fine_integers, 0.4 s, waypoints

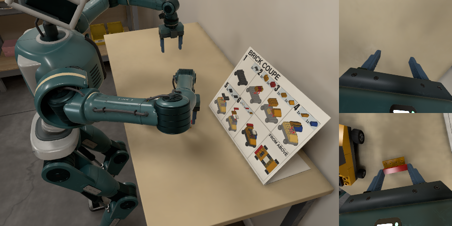R 428 -144 896, 1 0 -100, 95 -32 0, 63. L 503 282 972, 1 1 -100, 100 2 1, 78. Base. Camera 163 -866 1661, 20 70 -69, 96 -28 -1
42833,-14366,89605,25523,18305,113,6312,50255,28160,97242,-21949,-22455,-194,7782,0,0,0

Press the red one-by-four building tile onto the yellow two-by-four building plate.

42768,-14238,88931,25480,18274,6,5373,50256,28155,97237,-21951,-22455,-193,7782,4,-10,-2
